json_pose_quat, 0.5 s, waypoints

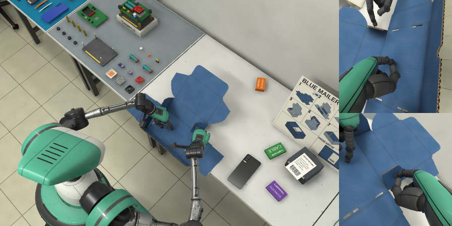R 574 -142 52, 14 8 -99, 86 49 16, 0, tips 33 78 95, 30 111 121, 5 41 64, -10 38 59, -22 38 54. L 521 67 22, -11 12 -99, -65 74 16, 0, tips 33 -78 95, 29 -109 122, 5 -40 64, -10 -37 59, -22 -38 54. Base. Camera 21 -651 1699, 30 38 -87, 69 -72 -7
{"right": {"position": [0.574, -0.142, 0.052], "rotation": [0.042, 0.501, 0.862, 0.070], "gripper": 0.000, "thumb": [0.033, 0.078, 0.095], "index": [0.030, 0.111, 0.121], "middle": [0.005, 0.041, 0.064], "ring": [-0.010, 0.038, 0.059], "little": [-0.022, 0.038, 0.054]}, "left": {"position": [0.521, 0.067, 0.022], "rotation": [0.029, 0.349, -0.934, -0.076], "gripper": 0.000, "thumb": [0.033, -0.078, 0.095], "index": [0.029, -0.109, 0.122], "middle": [0.005, -0.040, 0.064], "ring": [-0.010, -0.037, 0.059], "little": [-0.022, -0.038, 0.054]}, "base": [0.000, 0.000, 0.000]}

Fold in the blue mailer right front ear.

{"right": {"position": [0.585, -0.188, 0.065], "rotation": [0.024, 0.421, 0.905, 0.058], "index": [0.030, 0.110, 0.121], "middle": [0.006, 0.040, 0.065], "ring": [-0.009, 0.037, 0.059], "little": [-0.021, 0.038, 0.054]}, "left": {"position": [0.520, 0.067, 0.013], "rotation": [0.037, 0.347, -0.932, -0.096], "thumb": [0.034, -0.078, 0.094], "index": [0.030, -0.114, 0.119]}}
